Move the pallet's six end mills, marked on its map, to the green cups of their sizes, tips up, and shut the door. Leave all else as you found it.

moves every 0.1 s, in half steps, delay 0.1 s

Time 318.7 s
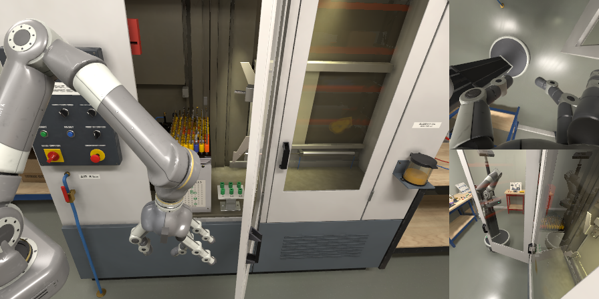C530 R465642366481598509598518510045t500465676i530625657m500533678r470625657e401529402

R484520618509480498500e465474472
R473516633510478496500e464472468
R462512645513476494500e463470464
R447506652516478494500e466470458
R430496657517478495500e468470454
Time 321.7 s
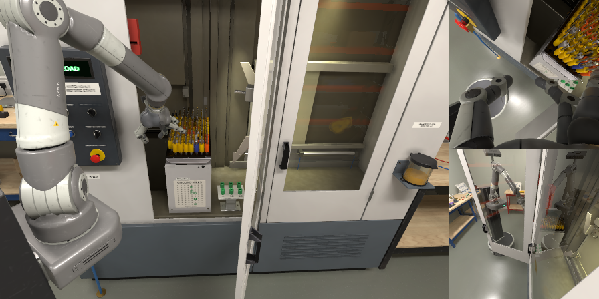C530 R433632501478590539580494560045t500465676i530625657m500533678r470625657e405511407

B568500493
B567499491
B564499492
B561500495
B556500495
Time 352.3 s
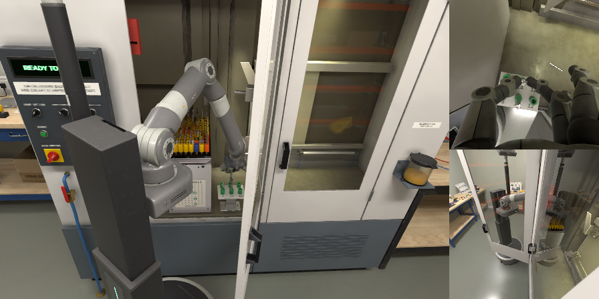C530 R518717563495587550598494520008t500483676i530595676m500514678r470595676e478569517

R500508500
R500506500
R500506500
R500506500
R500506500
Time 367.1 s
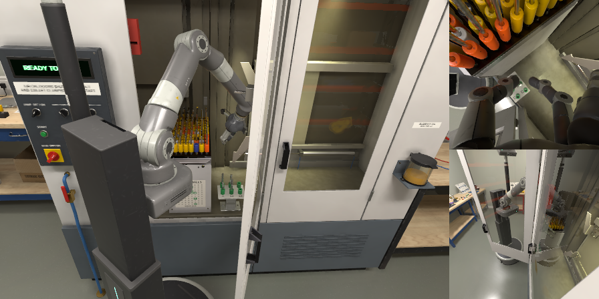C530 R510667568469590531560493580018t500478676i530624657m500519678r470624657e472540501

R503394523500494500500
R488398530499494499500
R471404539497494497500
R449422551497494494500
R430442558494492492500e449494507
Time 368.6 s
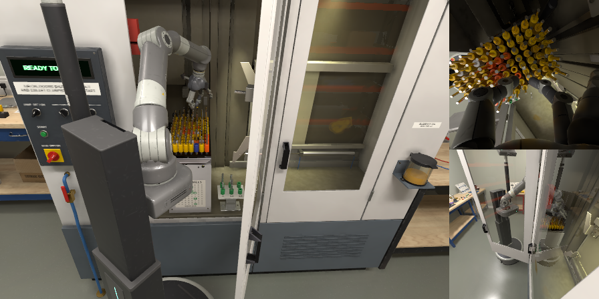C530 R464635605486598514546494588018t500478676i530624657m500519678r470624657e438542507

R500552500
R501544499
R500534500
R500524500
R501512499
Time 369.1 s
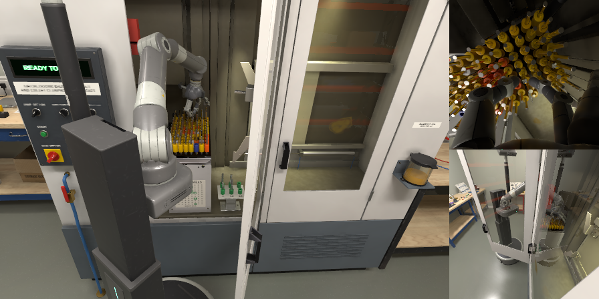C530 R460648607488598513546494589018t500478676i530624657m500519678r470624657e437547511

hold
hold
hold
hold
Rt500505500m500495500
hold
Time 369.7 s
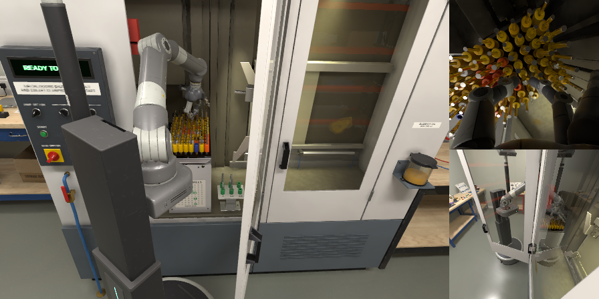C530 R460651607488598514546493589018t500478676i530624657m500519678r470624657e437547511

Rm500495500
Rt500505500m500494500
Rt500501500m500498499
Rt500505498i500497503m500490496r500497503
Rt500510496i500493506m500483492r500494505
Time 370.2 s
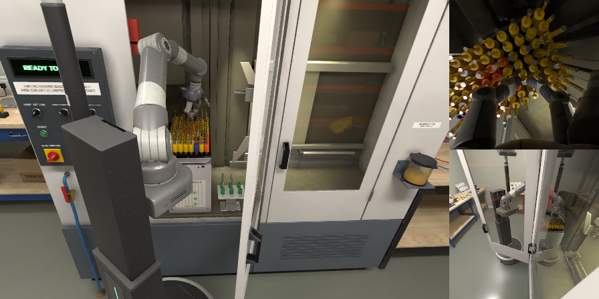C530 R460651607488598514546493589008t500483676i530624657m500515679r470624657e437547511

Rt500513494i500493506m500480490r500493506
R500494500i500492506m500481491r500492506
R500478500t500513494i500492506m500480491r500492506
R499458501t500513495i500492506r500492506
R500440503i500492505r500492505
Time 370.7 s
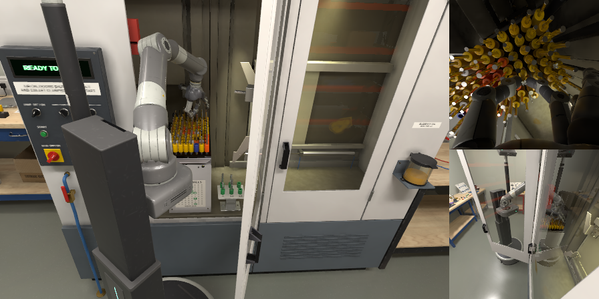C530 R460649607488598514546494589006t500484675i530615665m500513678r470615665e437546510

R501428501i500492505r500492505
R501412499i500493504r500492505
R504400496i500493504r500492505e501476479
R520400488500502500500i500494503r500492504e505476480
R538416478500506500500i500495502r500493503
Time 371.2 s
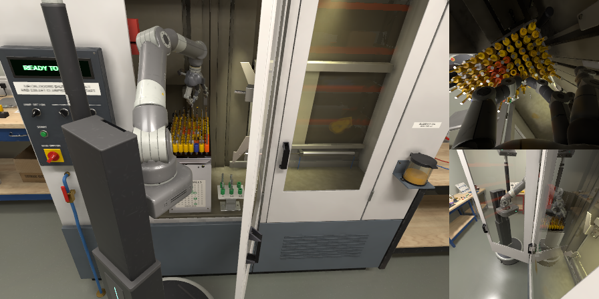C530 R460630607488598514546493589006t500484675i530604672m500513678r470604672e438540505

R567452462499510501500i500496502r500495502
R588484449499512501500i500496502r500497502
R595498444499514501500
R592498444500514500500
R592500444500514500500
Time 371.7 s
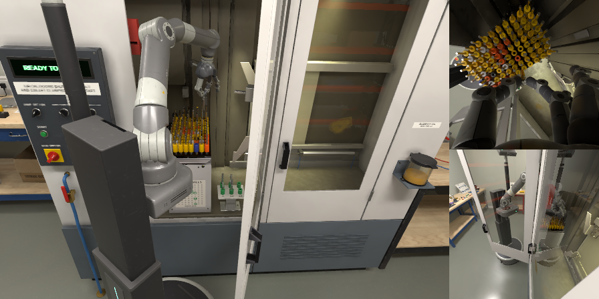C530 R479616596489598515554493584006t500484675i530596676m500513678r470596676e444532498

R594506443499514499500e522488485
R591516443499514499500e521492490
R587528444500514500500e524494492
R578544445500516500500
R570562448499514499500
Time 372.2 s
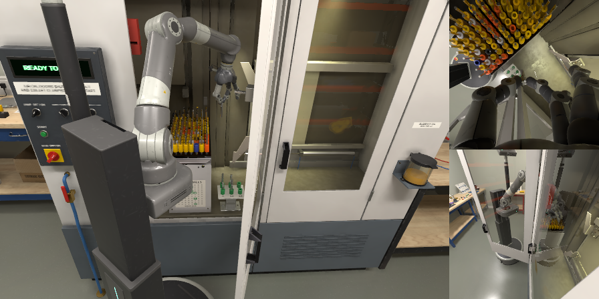C530 R501619582491598517564493577006t500484675i530596676m500513678r470595677e451528493

R556576454499512499500
R543586458500512500500
R532594461500512500500
R526598464501512499500
R523600467501510499500e513528527
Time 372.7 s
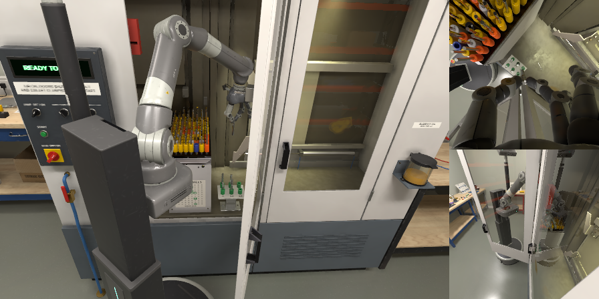C530 R518642568492598517574494567006t500484675i530596676m500513678r470595677e458531496

R521600467499510499500e516532529
R521600467499510499500e525532526
R522600468501510499500e530534526
R522600468501510499500e533540526
R519600468501510499500e537542525
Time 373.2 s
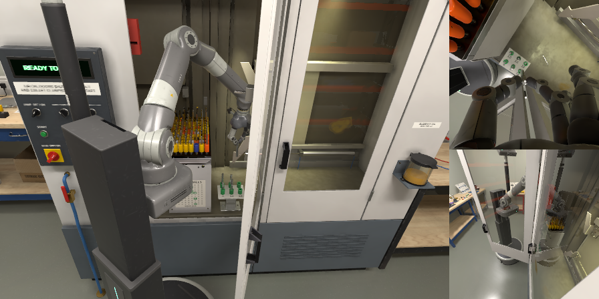C530 R525670559495598517580494560006t500484675i530596676m500513678r470595677e464541504

R519598468501510499500e542546523
R521596470501508499500e543548522
R516590474501506499500
R511584483501506499500
R507574490
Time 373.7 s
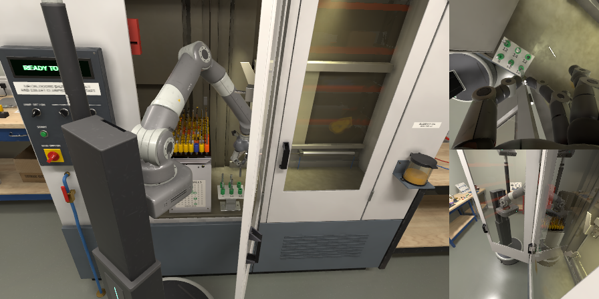C530 R530695552496598518584494553006t500484675i530596676m500513678r470595677e476554511

R503564494500502500500
R501550499
R499536499
R500516500
hold
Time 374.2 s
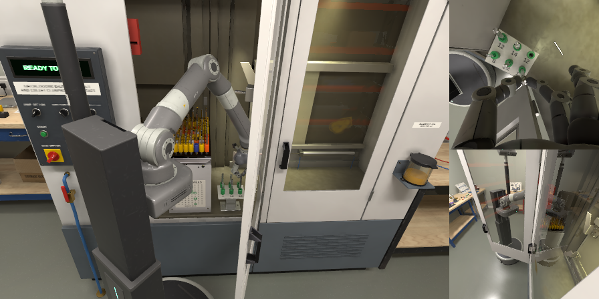C530 R531714549497598518586494551006t500484675i530596676m500513678r470595677e483565514

hold
hold
R500500500
R501504499
R501508499
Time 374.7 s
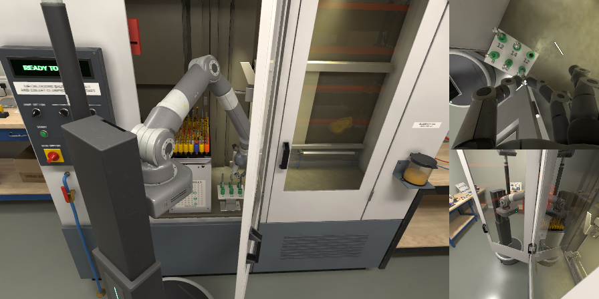C530 R531715550497598518586494551006t500484675i530596676m500513678r470595677e483565514

R500506500
R500504500
R500504500
R500506500
R501508499
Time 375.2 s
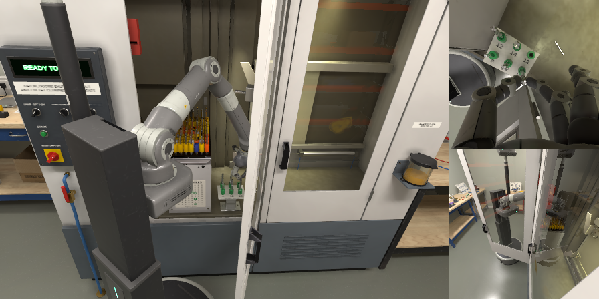C530 R531716550497598518586494551006t500484675i530596676m500513678r470595677e484566514

R500510497
R499510499
R500510500
R500510500
R500510500e500508503
